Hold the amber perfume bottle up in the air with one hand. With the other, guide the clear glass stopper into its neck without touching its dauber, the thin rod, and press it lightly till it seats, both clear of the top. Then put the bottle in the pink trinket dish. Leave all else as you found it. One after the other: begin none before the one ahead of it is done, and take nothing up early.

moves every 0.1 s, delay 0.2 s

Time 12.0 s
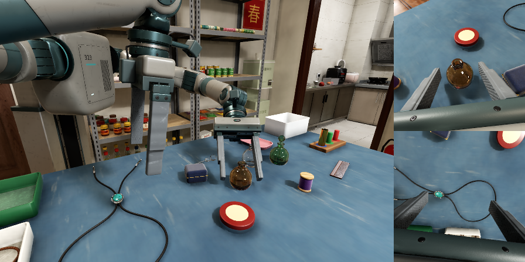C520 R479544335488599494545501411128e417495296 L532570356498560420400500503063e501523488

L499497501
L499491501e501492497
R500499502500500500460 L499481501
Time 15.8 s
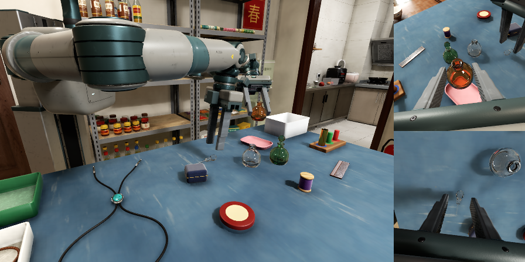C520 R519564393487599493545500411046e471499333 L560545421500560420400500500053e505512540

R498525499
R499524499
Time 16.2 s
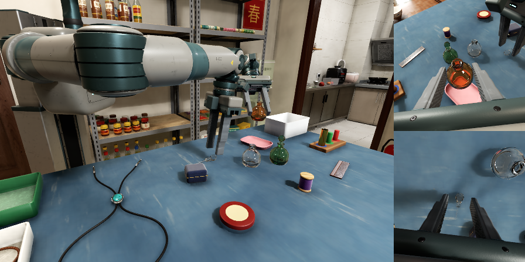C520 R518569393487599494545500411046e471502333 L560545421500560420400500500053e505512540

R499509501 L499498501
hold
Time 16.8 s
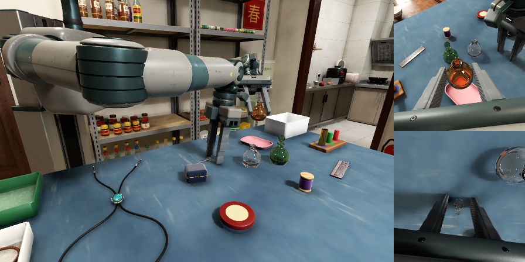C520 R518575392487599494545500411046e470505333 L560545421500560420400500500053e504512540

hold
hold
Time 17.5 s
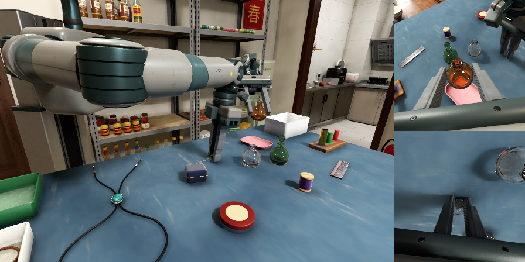C520 R518575393487599494545500411019e470505333 L560545421500560420400500500053e504512540

R504446504506500487500e486475483
R508437506509499484500e484472482
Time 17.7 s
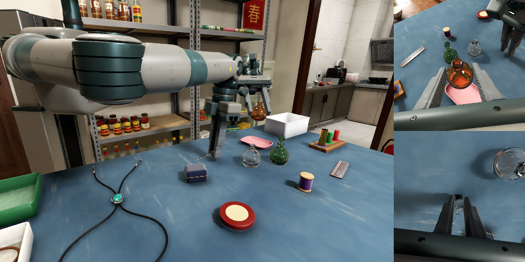C520 R519571393490599495545500411019e470504332 L560545421500560420400500500053e504512540

R513435510511499481500
R518438514512499479500
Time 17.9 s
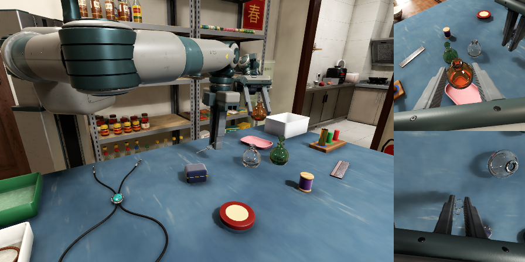C520 R520560393499600499545500411019e467498328 L560545421500560420400500500053e504512540

R524443518512499478500
R528447521512499477500
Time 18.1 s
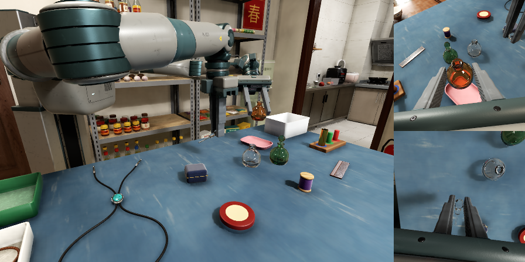C520 R522552394507600504545500411019e465496327 L560545421500560420400500500053e504512540

R531450524512499476500
R532453525512499476500
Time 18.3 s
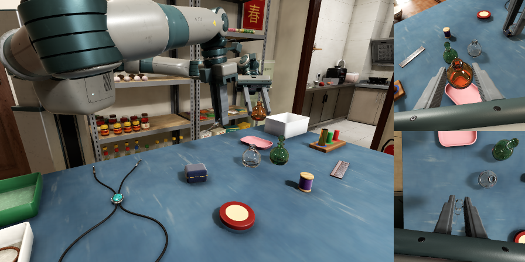C520 R525544397518598510546501411019e463493324 L560545421500560420400500500053e504512540

R532458526513499476500
R532462526513499476500
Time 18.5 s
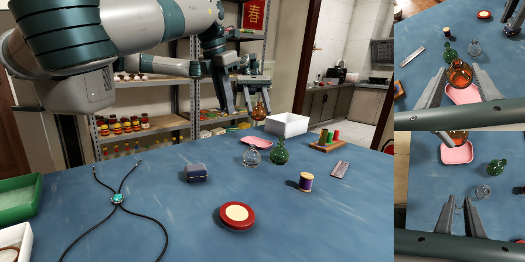C520 R530537401530594517546501411019e461492323 L560545421500560420400500500053e504512540

R533467526513499476500e496511495
R533470526513499476500e497513496
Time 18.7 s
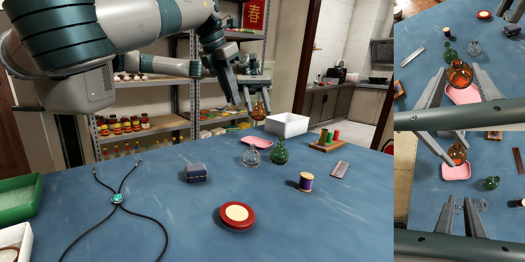C520 R535530405541588523547501412019e461492322 L560545421500560420400500500053e505512540

R533472526513499475500
R532474526513499475500
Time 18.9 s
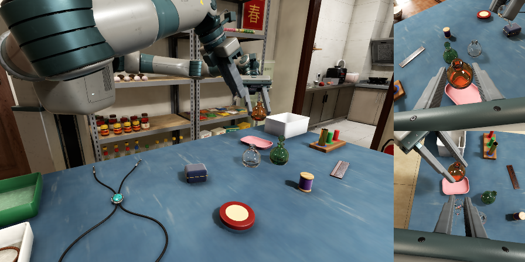C520 R542524409554578530547501412019e460494321 L560545421500560420400500500053e505512540

R531477526513499475500
R530479525512499476500
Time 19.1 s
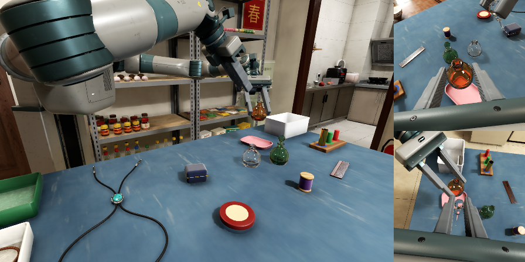C520 R546521413561571534548501412019e460495321 L560545421500560420400500500053e505512540

R528483523512499476500
R526487522512499477500
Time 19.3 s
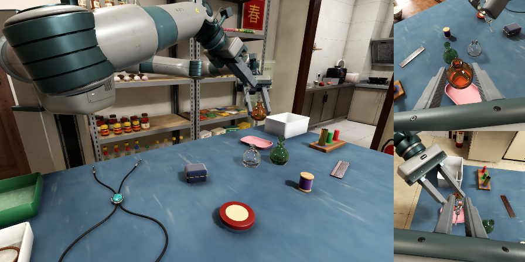C520 R551518416569560539548501412019e460498321 L560545421500560420400500500053e505512540

R522492518511499479500
R517496515510499482500
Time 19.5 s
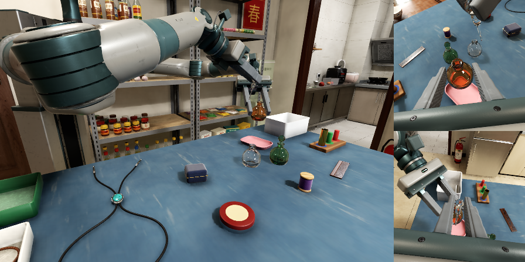C520 R556515421577546544549500413019e460505322 L560545421500560420400500500053e505512540

R512500511507500486500
R507502507505500490500 L499498501
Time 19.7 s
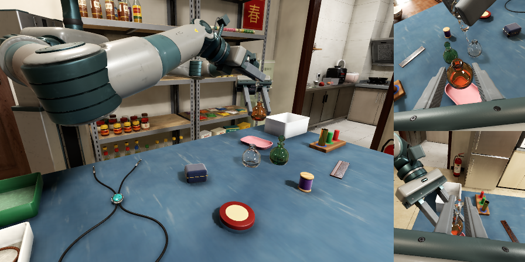C520 R559514423580538546550500413019e461509322 L560545421500560420400500500053e505512540

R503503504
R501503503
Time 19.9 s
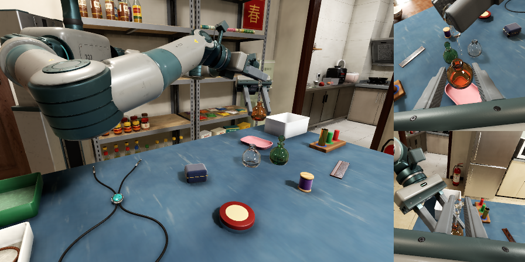C520 R561514424583530548550500413019e461514323 L560545421500560420400500500053e505512540

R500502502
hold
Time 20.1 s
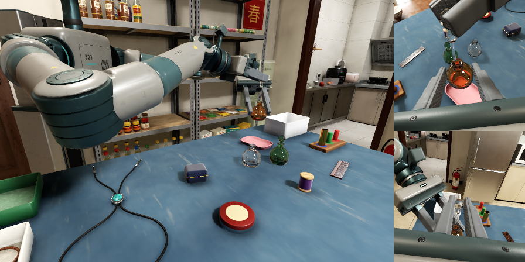C520 R561515425584527548550500413019e460518324 L560545421500560420400500500053e505512540

hold
hold
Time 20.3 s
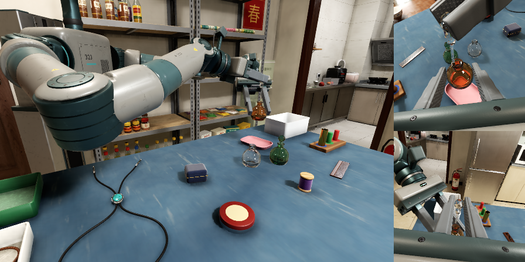C520 R562515425584526548550500413019e460519324 L560545421500560420400500500053e505512540

R499499500499500501500
R499499500499500503500
R500499500498500505500
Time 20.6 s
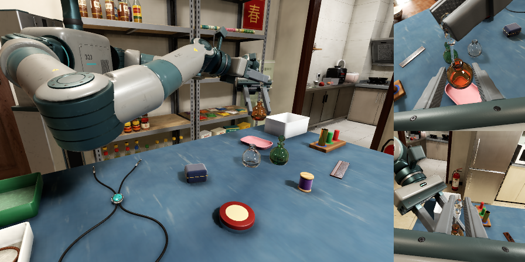C520 R562516425584526548550500413019e460519324 L560545421500560420400500500053e505512540

R500499500497500508500
R500502500497500508500
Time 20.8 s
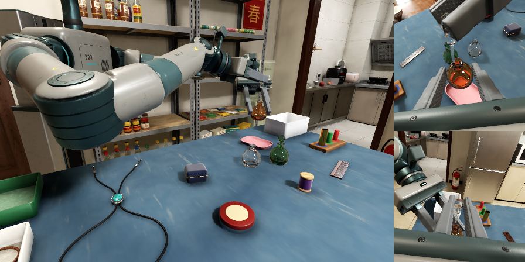C520 R562516425583528548550500413019e460518324 L560545421500560420400500500053e505512540

R500506500497500507500
R499511501498500505500
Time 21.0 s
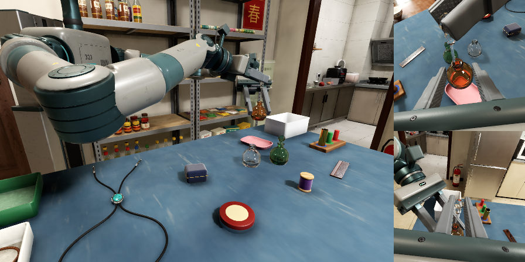C520 R562516425582532547550501413019e461516324 L560545421500560420400500500053e504512540

R499516500
R499519500
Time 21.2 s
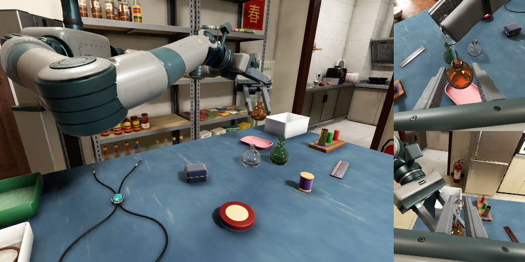C520 R562517425581535547550502413019e462513325 L560545421500560420400500500053e504512540

R499521500
R499519500
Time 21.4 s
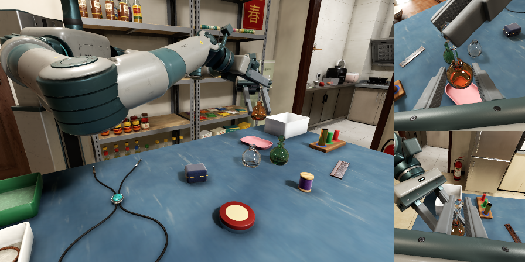C520 R562519425580537547550502413019e462513325 L560545421500560420400500500053e504512540

R499518501
R499514501
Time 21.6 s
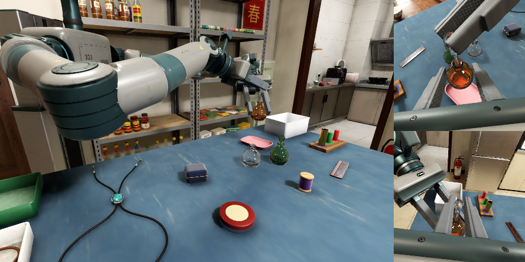C520 R562523425580537547550502413019e462515325 L560545421500560420400500500053e504512540

R499511501
R499507501
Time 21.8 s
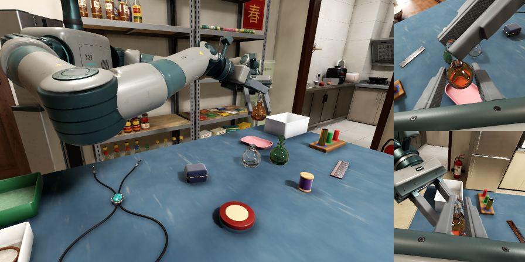C520 R562525425580537547550502413019e461517325 L560545421500560420400500500053e504512540

R499505500
hold
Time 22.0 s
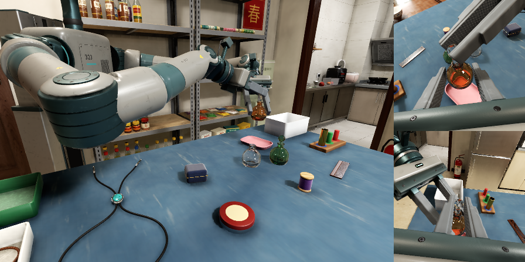C520 R562527425580537547550502413019e461518325 L560545421500560420400500500053e504512540

hold
hold
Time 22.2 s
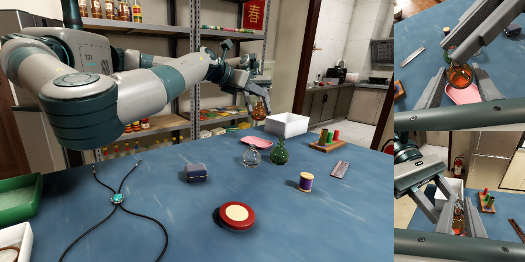C520 R562528425580537547550502413019e461519325 L560545421500560420400500500053e504512540

hold
R499500501
R499501501
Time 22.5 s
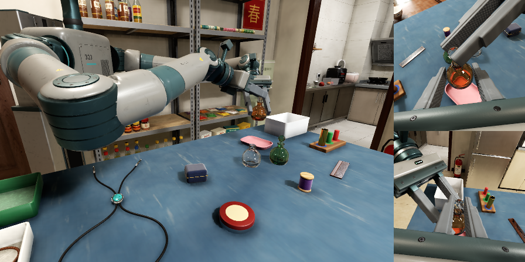C520 R562528425580537547550502413019e461519325 L560545421500560420400500500053e505512540

R499503501
R499505501
R499506501
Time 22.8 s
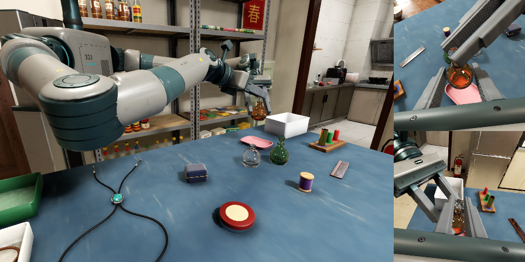C520 R562529425580537547550502413019e461519325 L560545421500560420400500500053e505512540

R499507501
R499506501
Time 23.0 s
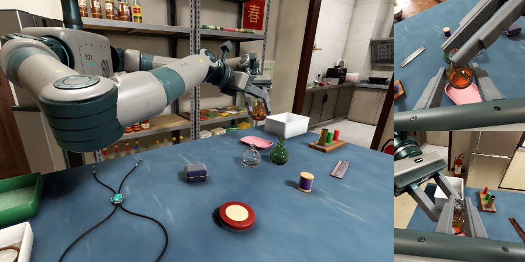C520 R562530425580537547550502413019e461520325 L560545421500560420400500500053e505512540

R499505500
hold
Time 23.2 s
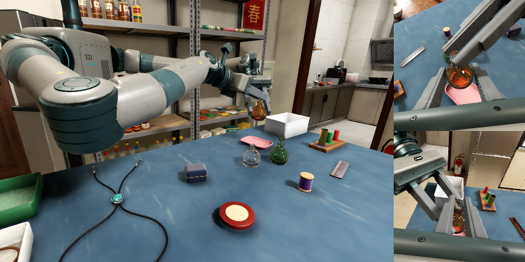C520 R562531425580537547550502413019e461521325 L560545422500560420400500500053e505512540

hold
hold
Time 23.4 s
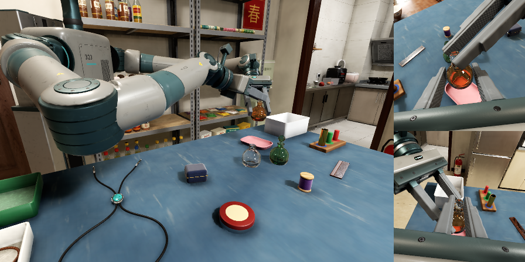C520 R562531425580537547550502413019e460521325 L560546421500561420400500500053e505512540

R499502501
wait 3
R499501501
R499499501
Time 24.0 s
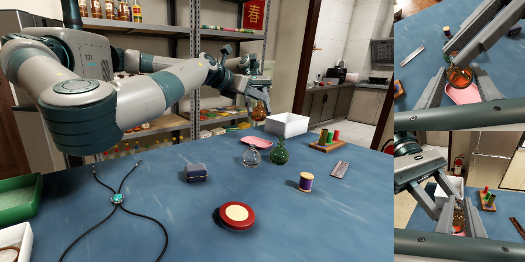C520 R562531425580537547550502413019e460521325 L560545421500561420400500500053e505512540

R499498501
R499497501
hold
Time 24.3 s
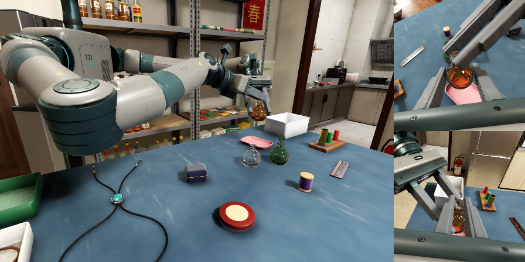C520 R562531425580537547550502413019e460521325 L560545421500561420400500500053e505512540

R499498501
hold
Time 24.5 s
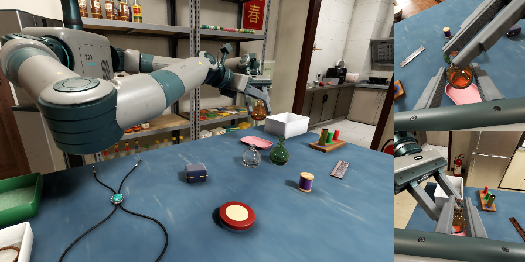C520 R562531425580537547550502413019e460520325 L560545421500560420400500500053e505512540

hold
R499499501500500500517
hold
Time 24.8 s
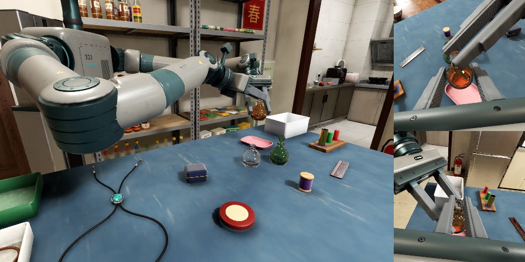C520 R562530425580537547550502413019e461520325 L560545421500560420400500500053e505511540

hold
hold
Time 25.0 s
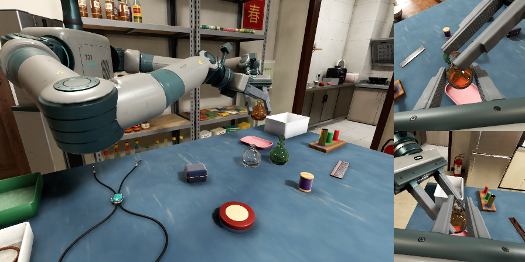C520 R562530425580537547550502413036e461520325 L560545421500560420400500500053e505512540

R497497500
R495494498
R489487495500500500510
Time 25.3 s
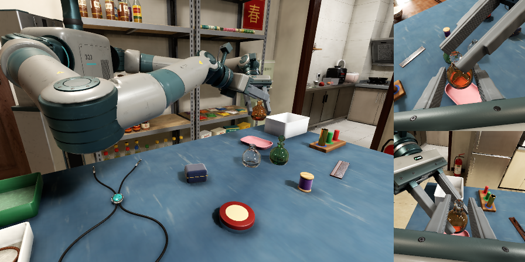C520 R562531425580537547550502413036e461520325 L560545421500560420400500500053e505512540

R482479490
R473470486500500500509 L499501501
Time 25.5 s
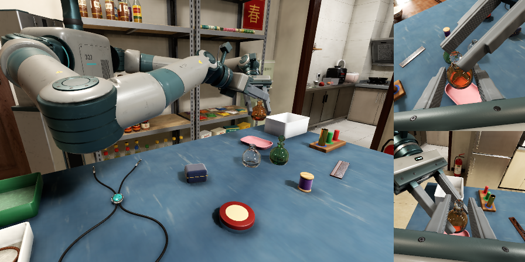C520 R562530425580537547550502413039e460520324 L560545421500560420400500500053e505512540

R464463481 L498506501500501500500
R459458478500500500505 L498515501500504500500
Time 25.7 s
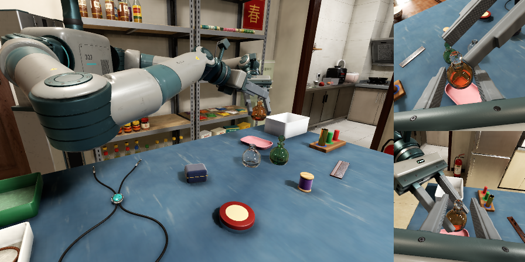C520 R558526422580537546549502413055e458517321 L560545421500560420400500500053e504512540

R457457477 L498525501500507500500
R461461480 L498533501500509500500
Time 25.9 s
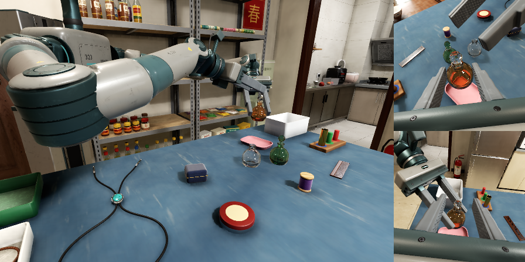C520 R554521420580537546549502413060e456515320 L560546422500560420400500501053e504512540

R469468484 L499539501500510500500
R478478489 L498540501500509500500
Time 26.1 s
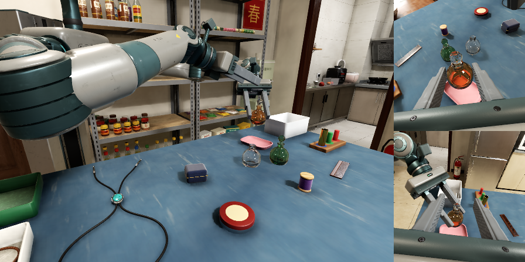C520 R546513415581537546549502413060e450509313 L560551422495560420400500506053e504516537

L498539502500508500500
R494494498 L498534502500506500500
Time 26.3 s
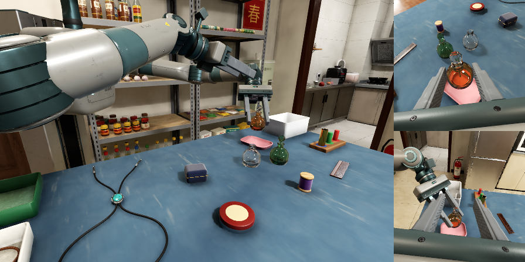C520 R543510413580537546549502413060e448507312 L560556422492560421400500510053e504518536

L498527501
L498519501
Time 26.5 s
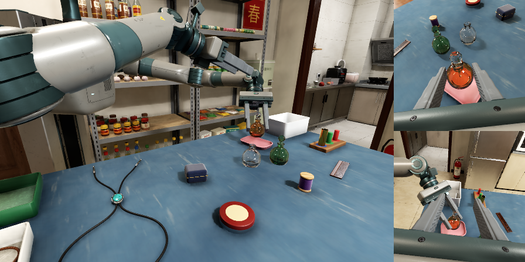C520 R541508412580537546549502413060e446505310 L560562422489560421401500514053e504522533

L498511501
L499506501500501499520
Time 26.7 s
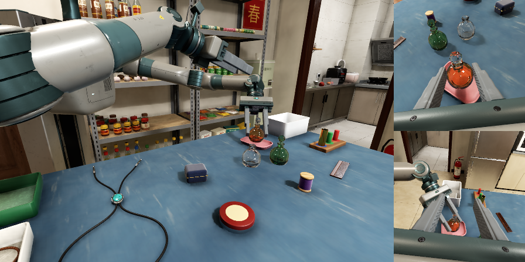C520 R541508412580537546549502413060e446505310 L560567422487560421401500516053e504525531

hold
hold
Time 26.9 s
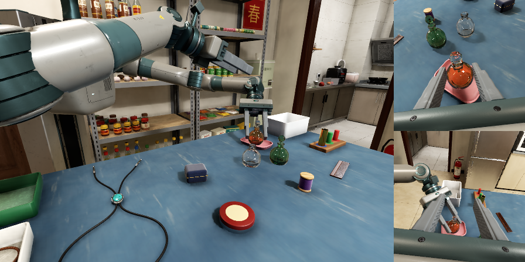C520 R541508412580537546549502413060e446505310 L560569422487560421401500517053e503526530

L499499501500500500500
L499497502
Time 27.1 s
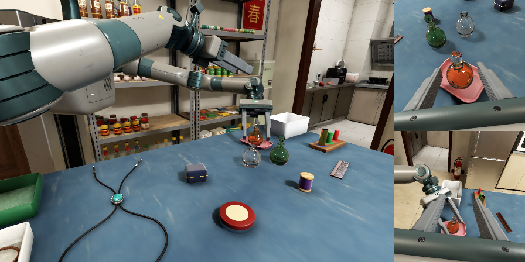C520 R541508412580537546549502413060e446505310 L560569422486560421402500517073e503527530

L499494503
L500488507500500500504
L501480511
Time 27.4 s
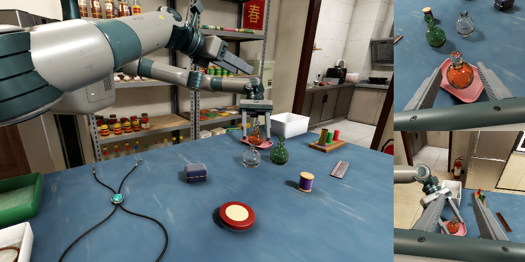C520 R541508412580537546549502413060e446505310 L560569422486560421401500517073e503527530

L502471517500500500510e503483511
L503462523e503477516
